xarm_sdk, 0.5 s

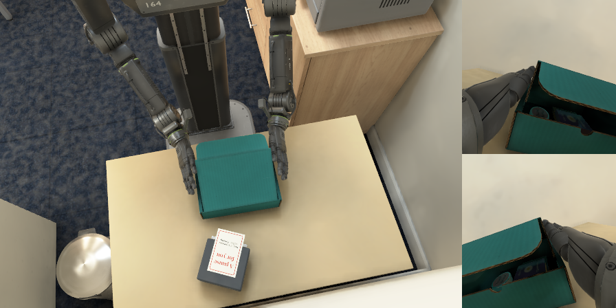R 375 -13 85, 51 77 -38, 86 -44 26, 23, tips 43 89 62, 22 120 81, 3 129 86, -15 122 82, -33 102 73. L 379 138 80, 49 -77 -40, -87 -40 -29, 23, tips 41 -89 61, 22 -121 81, 4 -128 85, -14 -122 82, -34 -103 72. Base. Camera 753 21 1051, -39 4 -92, 17 98 -3
right.set_servo_cartesian([375.5, -13.0, 85.4, 145.5, -62.7, 94.4])
right.set_gripper_position(242)
right.move_thumb(42.8, 89.2, 61.7)
right.move_index(22.2, 120.4, 81.4)
right.move_middle(3.4, 129.1, 85.8)
right.move_ring(-14.6, 121.7, 81.8)
right.move_little(-33.2, 102.0, 73.4)
left.set_servo_cartesian([378.5, 138.2, 79.8, -144.4, -60.2, -97.0])
left.set_gripper_position(238)
left.move_thumb(41.4, -89.4, 61.4)
left.move_index(22.5, -120.8, 81.0)
left.move_middle(3.5, -128.3, 85.5)
left.move_ring(-14.4, -121.9, 81.7)
left.move_little(-33.9, -103.0, 71.7)
base.move(0.0, 0.0, 0.0)

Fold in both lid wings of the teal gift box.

right.set_servo_cartesian([371.1, -31.5, 75.3, 143.9, -55.5, 96.3])
right.set_gripper_position(290)
right.move_thumb(50.3, 83.4, 65.2)
right.move_index(22.2, 120.3, 80.8)
right.move_middle(3.4, 129.2, 86.0)
right.move_ring(-14.9, 121.8, 81.6)
right.move_little(-33.8, 103.5, 70.4)
left.set_servo_cartesian([375.1, 156.9, 67.8, -143.2, -52.8, -98.5])
left.set_gripper_position(287)
left.move_thumb(48.7, -84.2, 66.3)
left.move_middle(3.5, -128.0, 86.2)
left.move_ring(-14.9, -121.5, 82.1)
left.move_little(-33.8, -103.1, 71.6)
